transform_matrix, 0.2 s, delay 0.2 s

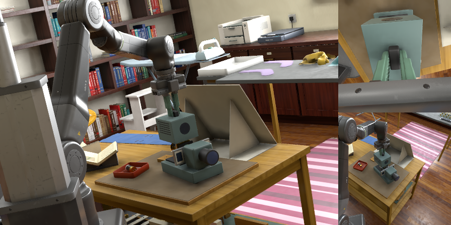R 557 -324 231, 0 0 -100, 45 -89 0, 16. Base. Camera -1244 -298 623, 98 -1 -21, -5 -98 -19
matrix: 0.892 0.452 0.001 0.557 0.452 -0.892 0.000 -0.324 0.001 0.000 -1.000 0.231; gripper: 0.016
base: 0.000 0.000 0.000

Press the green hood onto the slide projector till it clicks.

matrix: 0.892 0.453 0.002 0.557 0.453 -0.892 -0.001 -0.324 0.002 0.002 -1.000 0.176; gripper: 0.000
